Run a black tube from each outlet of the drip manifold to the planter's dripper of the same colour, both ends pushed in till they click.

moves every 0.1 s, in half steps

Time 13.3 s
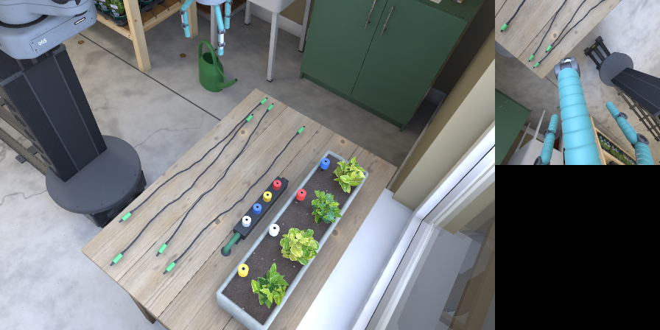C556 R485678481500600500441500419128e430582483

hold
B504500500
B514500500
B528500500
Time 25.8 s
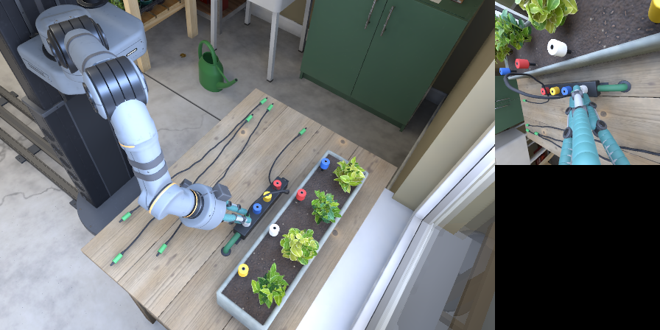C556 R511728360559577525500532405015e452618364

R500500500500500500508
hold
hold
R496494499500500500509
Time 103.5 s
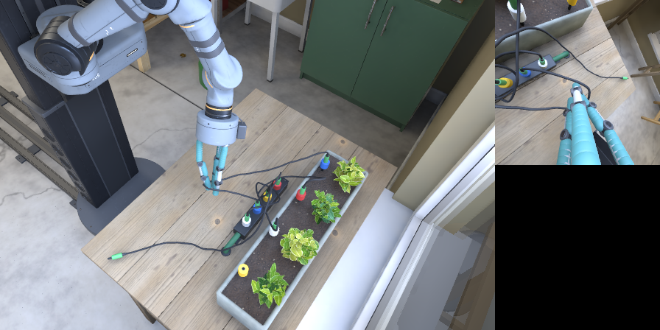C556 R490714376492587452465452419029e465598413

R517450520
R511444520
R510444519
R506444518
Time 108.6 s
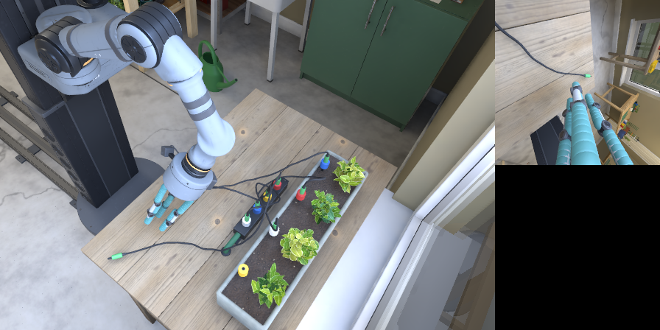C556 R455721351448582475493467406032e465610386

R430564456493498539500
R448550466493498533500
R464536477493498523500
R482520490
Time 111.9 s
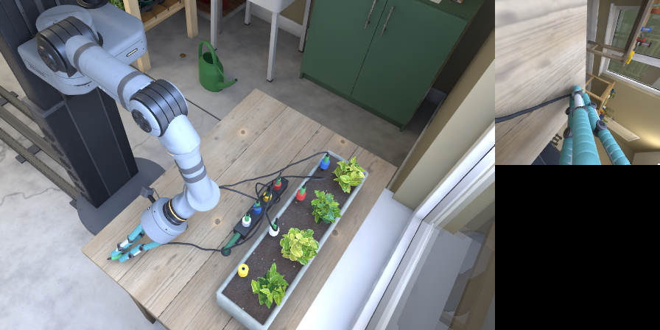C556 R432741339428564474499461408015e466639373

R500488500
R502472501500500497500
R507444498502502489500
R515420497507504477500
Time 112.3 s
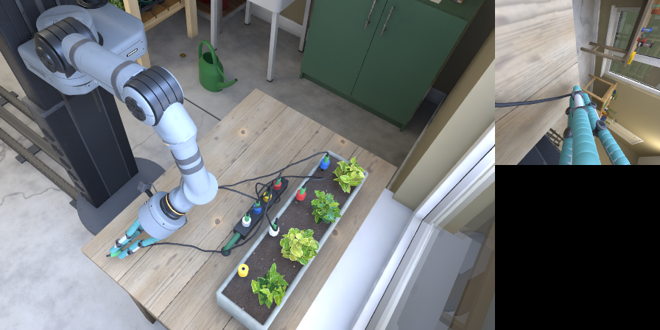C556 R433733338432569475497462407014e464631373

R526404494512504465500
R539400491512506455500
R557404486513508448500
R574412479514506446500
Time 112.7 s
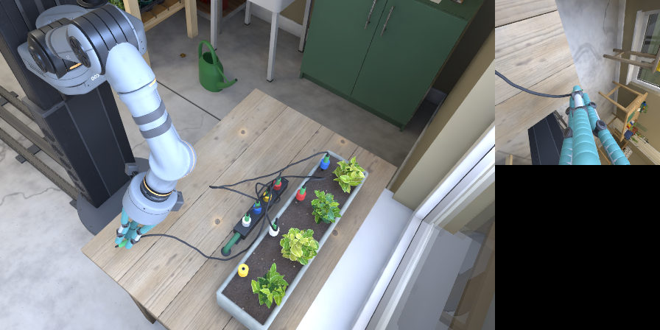C556 R441714337455587482484472405014e449602375

R589426473516506445500e424442503
R597440470514506444500
R604454468514504444500
R609464465514504441500
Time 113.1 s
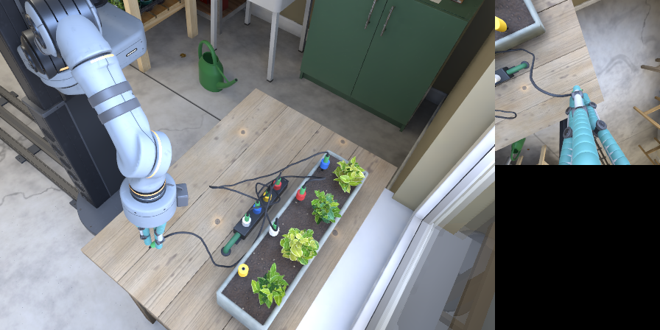C556 R461700331492599494473492404014e436594374

R617476466514506441500
R617484466512506439500
R614494469512506439500
R606502472512504439500
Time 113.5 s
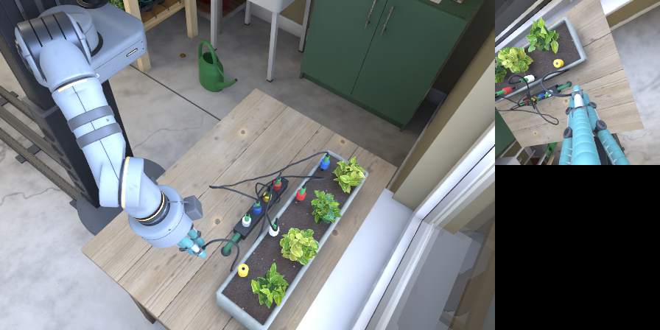C556 R488697324538593505470517406014e432600366

R600512475511504444500
R595522479509506452500
R577526487506504468500
R553522493500502484500
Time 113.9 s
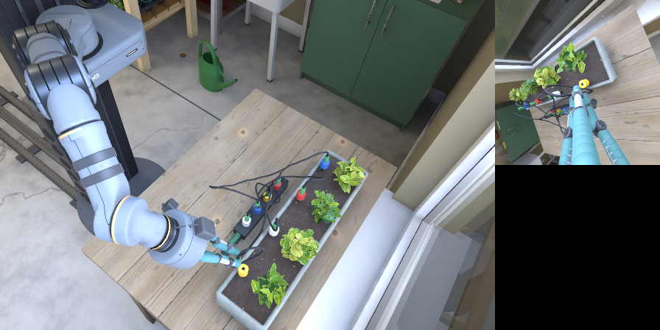C556 R506701321562578509475531408014e432613359

R528512498
R510504501500500497500
hold
hold
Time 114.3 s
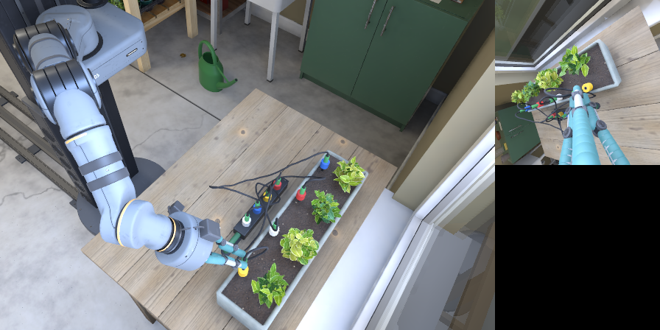C556 R508702321563577509475531408014e433616358

R500502500
hold
hold
hold
R501508498501500498500
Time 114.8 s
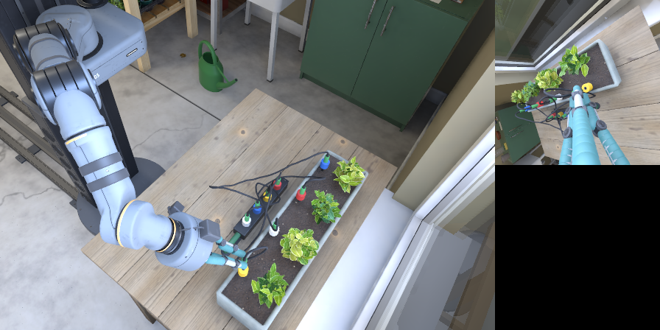C556 R508702321563577509475531408014e433616358

R503518497
R503520497501500498500
R503518497
R501516498
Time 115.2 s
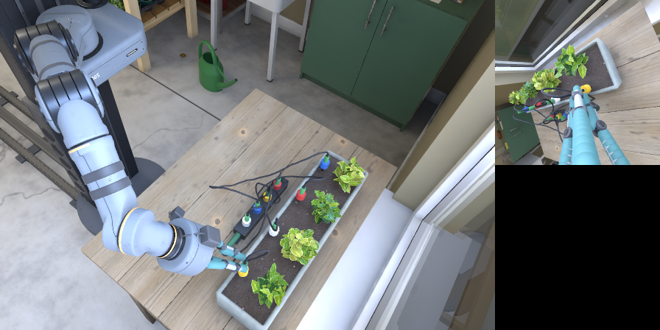C556 R508706320564576510475533409014e434620357

R500518500
R499524502500500503500
R499536504500500506500
R498544506501500508500
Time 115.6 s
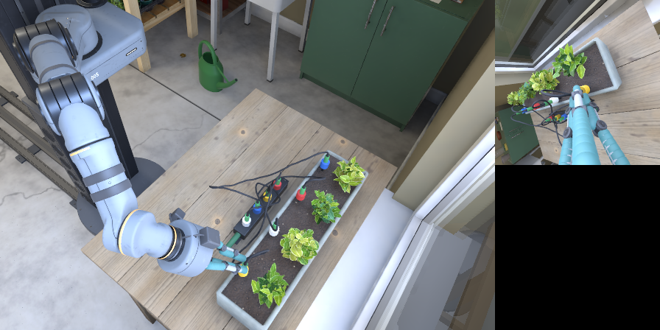C556 R508708320564576510475532409015e434622356

R496554507501498511500
R496558507501498514500
R498556506
R500542506
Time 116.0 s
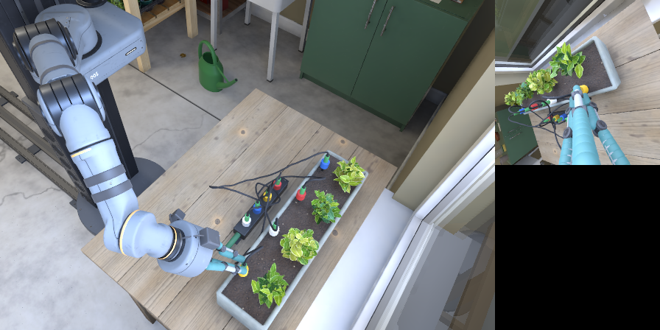C556 R508710321564576509475532409015e435623356

R500534506501498508500
R502516501502500504500
R501500498503500500500
R503496497501500498500
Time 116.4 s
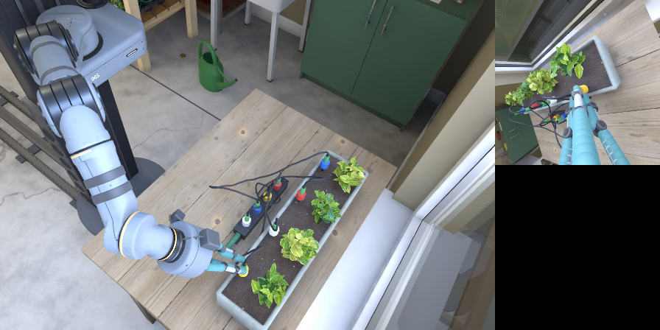C556 R508710320564576510475533409015e434622356

hold
hold
R500500500500500500500
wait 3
R500500500500500500510
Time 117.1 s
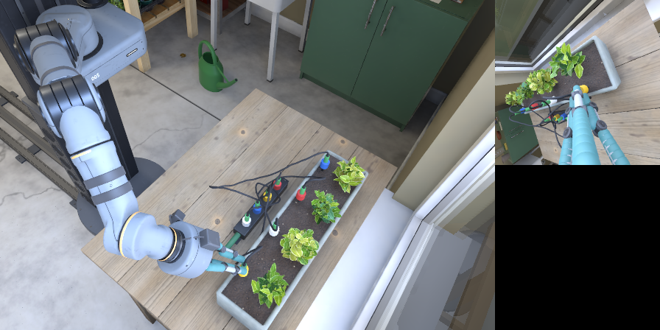C556 R508710320564576510475533409015e434622356

R500500500500500500508
hold
hold
R499500502500500500509
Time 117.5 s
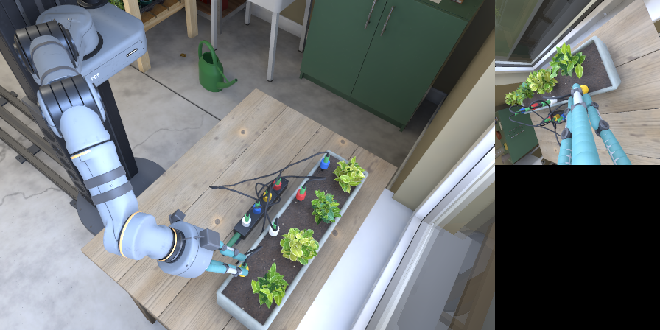C556 R508710320564576510475533409023e434622356

R491490498
R483474496498500499500
R466458494
R451444495500500500507
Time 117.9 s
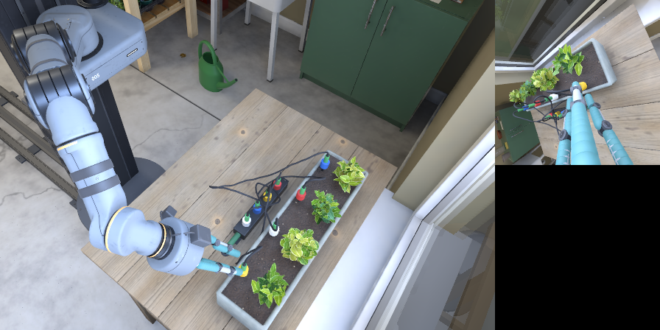C556 R503703319564576509475532409034e431617357

R443436501
R441434510500500500516
R435432523
R430430532502498501523
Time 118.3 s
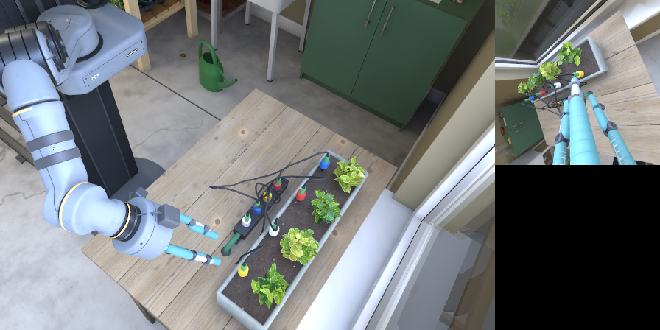C556 R489688322565576508474532409054e420603361

R428430538
R431432538503498500512
R444446531
R462462520
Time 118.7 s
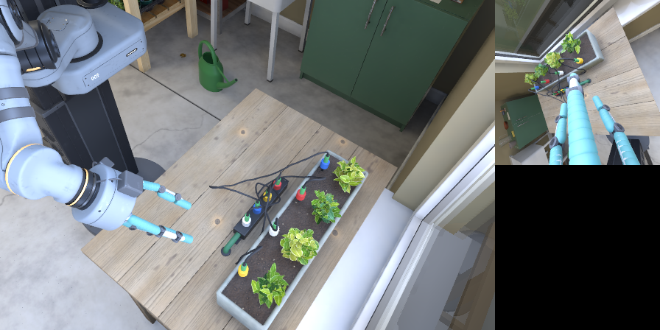C556 R476675329565576509475532409070e408590369

R482482511
R495496503
hold
hold
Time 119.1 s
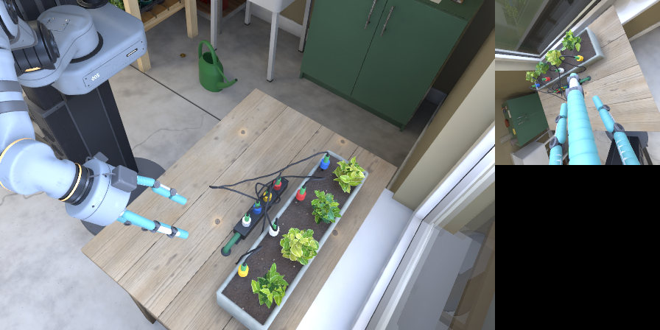C556 R474674329564576510475533409070e406588371

hold
hold
hold
hold
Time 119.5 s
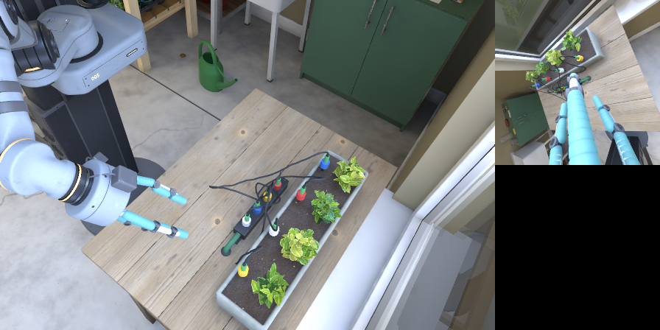C556 R474674329564576510475533409070e406589371

hold
hold
hold
hold
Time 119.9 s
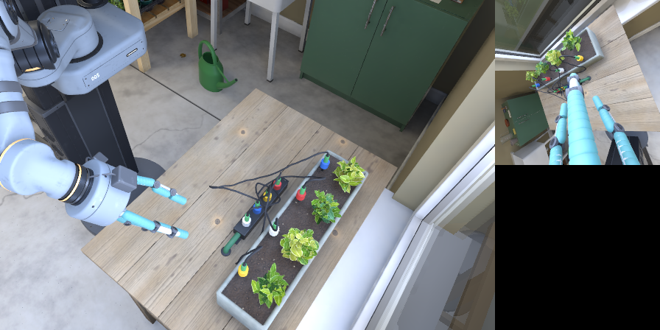C556 R474674329564576510475533409070e406589371

done
